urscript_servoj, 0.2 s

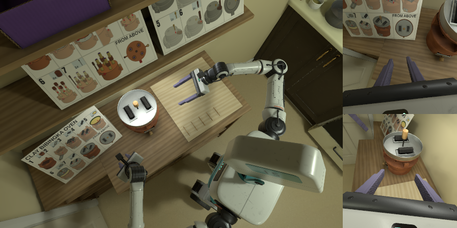R joints 91 71 -79 117 -81 51 -4, 516 -181 252, 50 58 -65, 76 -65 0, 96. L joints 88 57 -77 111 -111 82 54, 551 261 188, 50 -1 -87, 0 -100 1, 42. Torso joints 383. Base. Camera 293 207 1229, 18 -26 -95, -82 -57 0
servoj([1.5815, 1.2415, -1.3739, 2.0381, -1.4221, 0.8898, -0.0648]) # right
rq_move(64) # right
servoj([1.5313, 0.9978, -1.3454, 1.9458, -1.9392, 1.4397, 0.9440]) # left
rq_move(172) # left
set_torso([0.383])
set_base([0.000, 0.000, 0.0000])

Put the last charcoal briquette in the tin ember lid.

halt
